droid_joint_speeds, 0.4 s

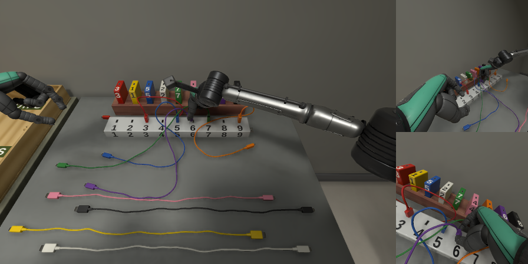R joints 73 23 -83 85 39 -58 78, 588 29 71, 1 28 -96, 100 -3 0, 5, tips 15 33 125, 15 61 126, 7 45 62, -10 43 56, -22 42 51. L joints 81 104 -82 117 142 -40 -27, 419 310 239, 3 -58 -81, -91 31 -26, 12, tips 15 -28 124, 15 -66 125, 6 -44 75, -10 -40 66, -21 -39 60. Torso joints 270. Base. Head 0 44. Camera 123 0 521, 65 0 -76, 0 -100 0

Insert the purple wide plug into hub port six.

[0.00, 0.04, 0.01, 0.02, 0.02, -0.02, -0.02, 1.00, 0.001, 0.012, -0.006, 0.000, -0.016, -0.007, 0.000, 0.000, 0.000, 0.000, 0.000, 0.000, 0.000, 0.000, 0.000, 0.00, 0.00, 0.00, 0.00, 0.00, 0.00, 0.00, 0.87, 0.000, 0.000, 0.000, 0.000, 0.000, 0.000, 0.000, 0.000, 0.000, 0.000, 0.000, 0.000, 0.000, 0.000, 0.000, 0.000, 0.000, 0.000, 0.000, 0.00, 0.00]
